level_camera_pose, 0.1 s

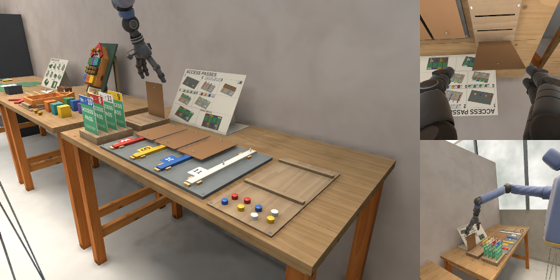R -288 204 1476, 26 92 28, -67 -4 75, 152, tips 0 -88 176, 15 86 178, -15 86 178. Base. Camera 444, 0 35 94, 100 1 0
R428551619526592528433496575152t500500500i500500500m500500500 B500500500

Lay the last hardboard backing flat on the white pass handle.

R425551621526592528433496574151
